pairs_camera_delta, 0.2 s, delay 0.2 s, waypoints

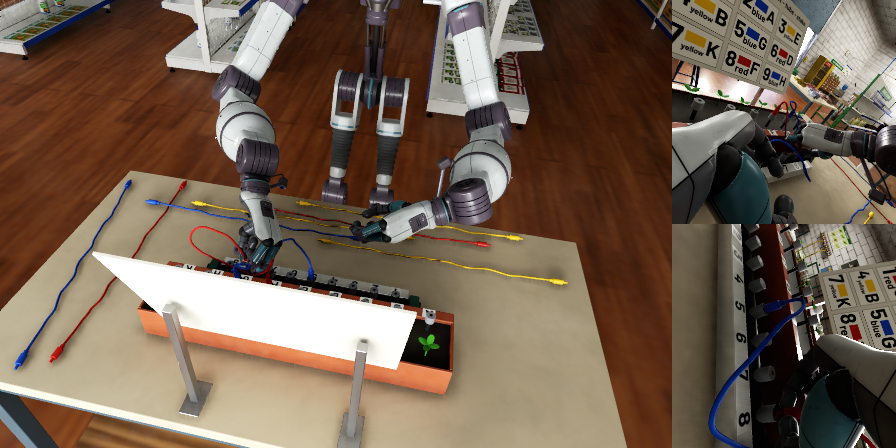R -203 100 1078, -47 85 24, 57 50 -65, 0, tips 21 40 132, 28 65 135, 9 56 78. L 53 -8 1094, -78 -2 63, 53 -56 64, 12, tips 24 -35 134, 26 -81 135, 9 -54 93. Base. Camera 861, 4 -75 -66

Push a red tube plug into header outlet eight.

R: position x=-1 y=+8 z=+7 rotation rx=+0.8 ry=+0.3 rz=-0.2 grip=+1 thumb thumb_x=+6 thumb_y=+15 thumb_z=-6 index index_x=+2 index_y=-14 index_z=-8 middle middle_x=+0 middle_y=+0 middle_z=+0 | L: position x=+0 y=+1 z=+0 rotation rx=+0.2 ry=-0.2 rz=+0.1 grip=+1 thumb thumb_x=+0 thumb_y=+0 thumb_z=+0 index index_x=+0 index_y=+0 index_z=+0 middle middle_x=+0 middle_y=+0 middle_z=+0 | base forward=+0 left=+0 turn_left=+0.0
